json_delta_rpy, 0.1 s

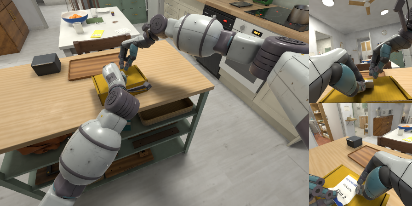R 862 -160 110, -27 51 -82, 89 46 -1, 0, tips 21 47 153, 24 70 155, 9 55 93. L 784 -116 110, 69 -28 -67, -73 -32 -61, 0, tips 21 -47 153, 25 -62 154, 9 -56 78. Base. Camera 218 -33 516, 63 -29 -72, -41 -91 0

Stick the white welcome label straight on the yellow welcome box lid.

{"right": {"position": {"x": 3.9, "y": 13.2, "z": -2.7}}}
